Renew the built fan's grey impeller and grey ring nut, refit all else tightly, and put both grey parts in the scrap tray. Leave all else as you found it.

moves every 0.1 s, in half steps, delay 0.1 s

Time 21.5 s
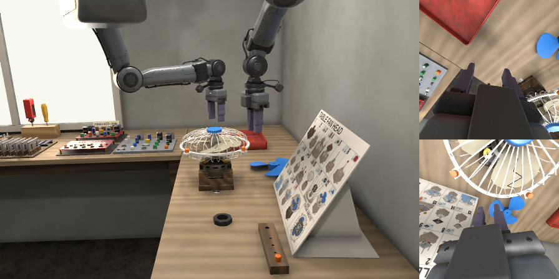C515 R534572537500600500448500586023e545465478 L505577610500600500550500414064e423527571

R456508580500468500500e468508581
R465514561500476500500e471508565
R480518536500486500500
R492518516502494501500
R498514506502498501500
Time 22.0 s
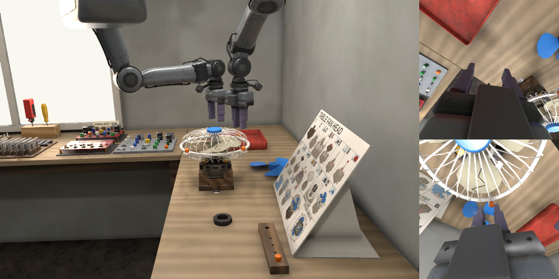C515 R525575554500600500430500571023e538468493 L505577610500600500550500414064e423527571

R500510500
hold
hold
hold
hold
hold
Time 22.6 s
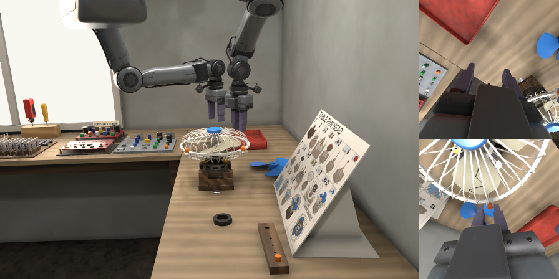C515 R525577554500600501430499571023e538469493 L505577610500600500550500414064e423527571

R498510501
R498520501498498499500
R496524501
R498520499
R500514500
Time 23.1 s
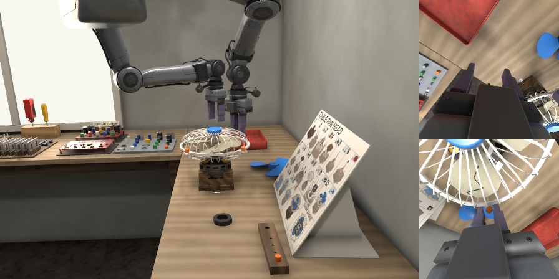C515 R524581555500600500429500570023e536471494 L505577610500600500550500414064e423527571

R500508500
R500504500
hold
R500502500500500500477
hold
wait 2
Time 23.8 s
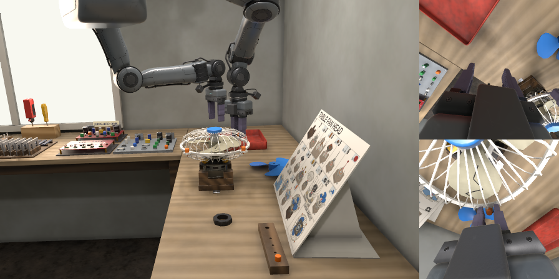C515 R524582555500600500429500570021e536472494 L505577610500600500550500414064e423527571

hold
hold
R498502499503500497500
R500502500506500491500
R500502500508500492500
